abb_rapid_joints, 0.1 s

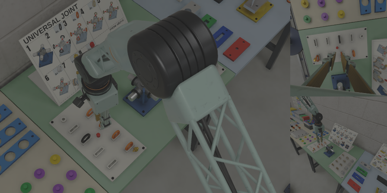R joints 11 48 99 -1 33 96, 823 -162 90, 0 -1 -100, 96 -27 1, 26. Torso joints 166. Base. Camera 293 255 1359, 33 -40 -86, -74 -68 3
MoveAbsJ [11.2,47.8,98.9,-1.3,33.0,95.7], vmax, fine, tool0;
g_MoveTo 26.3;
Set_torso [165.5];
Set_base [0.0,0.0,0.0];

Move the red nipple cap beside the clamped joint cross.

MoveAbsJ [9.9,49.4,99.7,0.2,31.2,84.8], vmax, fine, tool0;
Set_base [0.0,0.2,0.0];
